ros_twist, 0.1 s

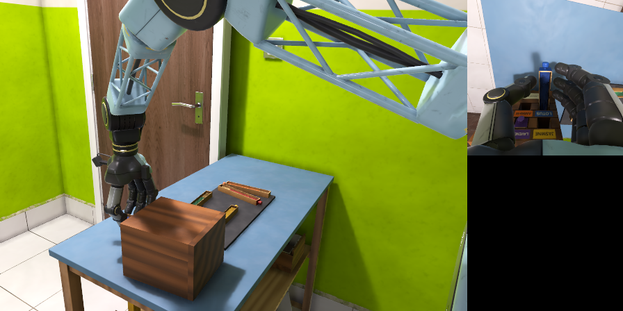R 876 -2 863, 1 -3 -100, 25 -97 3, 32, tips 0 -29 176, 30 26 178, 0 27 179, -30 27 178. Camera 193 476 1315, 56 -76 -32, -79 -61 5

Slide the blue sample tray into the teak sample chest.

twist: {linear: {x: 0.172, y: 0.051, z: 0.005}, angular: {x: 0.00, y: 0.00, z: 0.00}}
gripper: {position: 0.033}
thumb: {thumb_x: 0.000, thumb_y: 0.000, thumb_z: 0.000}
index: {index_x: 0.000, index_y: 0.000, index_z: 0.000}
middle: {middle_x: 0.000, middle_y: 0.000, middle_z: 0.000}
ring: {ring_x: 0.000, ring_y: 0.000, ring_z: 0.000}
